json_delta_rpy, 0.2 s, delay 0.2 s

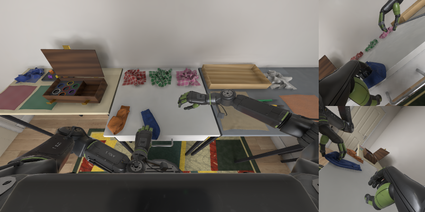R 445 -139 851, 12 48 -87, 22 85 49, 24, tips 15 27 124, 21 66 125, 4 67 125, -13 67 122, -27 68 110. L 289 54 784, 40 -4 -91, -91 9 -41, 58, tips 15 -11 124, 21 -84 126, 4 -83 125, -12 -83 122, -27 -84 110. Base. Head 0 55. Camera 93 -1 1362, 57 0 -82, 0 -100 0

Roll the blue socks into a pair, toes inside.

{"left": {"position": {"x": 2.4, "y": 0.2, "z": 0.5}, "rotation": {"roll": -0.1, "pitch": -1.3, "yaw": 0.0}, "grip": 0.42, "thumb": {"thumb_x": 0.5, "thumb_y": -0.9, "thumb_z": -0.5}, "index": {"index_x": 0.0, "index_y": -0.6, "index_z": -0.4}, "middle": {"middle_x": -0.1, "middle_y": -1.8, "middle_z": 0.3}, "ring": {"ring_x": 0.0, "ring_y": -1.1, "ring_z": 0.1}, "little": {"little_x": -0.1, "little_y": -0.9, "little_z": -0.1}}}
